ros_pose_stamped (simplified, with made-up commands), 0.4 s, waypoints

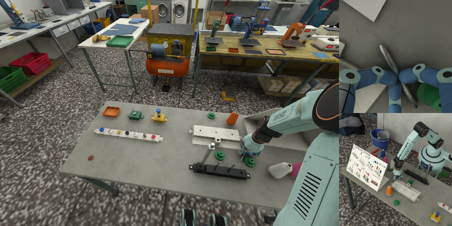R 413 -152 801, 1 0 -100, -100 -7 -1, 4, tips 0 -7 133, 12 8 133, -7 3 132. Base. Camera 51 222 1483, 65 10 -76, 15 -99 0
pose: {position: {x: 0.4126, y: -0.1518, z: 0.8007}, orientation: {x: -0.730, y: 0.683, z: -0.003, w: 0.003}}
gripper: {position: 0.0036}
thumb: {thumb_x: 0.0000, thumb_y: -0.0070, thumb_z: 0.1328}
index: {index_x: 0.0121, index_y: 0.0077, index_z: 0.1329}
middle: {middle_x: -0.0073, middle_y: 0.0034, middle_z: 0.1324}
base: {forward: 0.0000, left: 0.0000, turn_left: 0.000}

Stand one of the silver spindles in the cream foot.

pose: {position: {x: 0.4103, y: -0.1499, z: 0.8427}, orientation: {x: -0.732, y: 0.682, z: 0.000, w: 0.003}}
gripper: {position: 0.0000}
thumb: {thumb_x: 0.0000, thumb_y: -0.0019, thumb_z: 0.1290}
index: {index_x: 0.0047, index_y: 0.0027, index_z: 0.1284}
middle: {middle_x: -0.0012, middle_y: 0.0005, middle_z: 0.1283}
base: {forward: 0.0000, left: -0.0002, turn_left: 0.000}
